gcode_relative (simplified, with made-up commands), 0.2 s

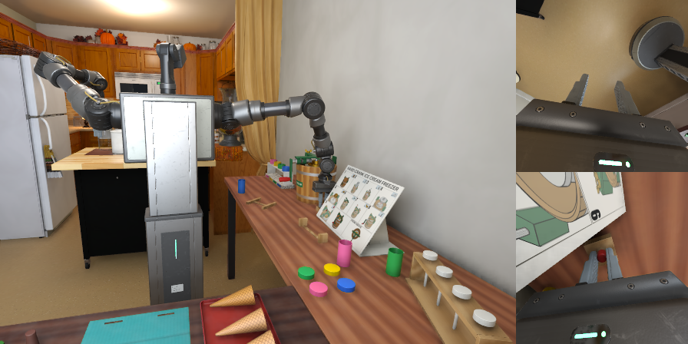R -25 -729 38, 0 0 -100, 17 98 0, 16. L 518 359 341, 0 0 -100, -88 -47 0, 48. Base. Camera -1263 37 519, 92 -31 -22, -31 -95 3

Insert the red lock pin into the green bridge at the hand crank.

T1 G91 G1 X-0.1 Y0.0 Z0.9 A0.0 B0.0 C0.0 S0.0
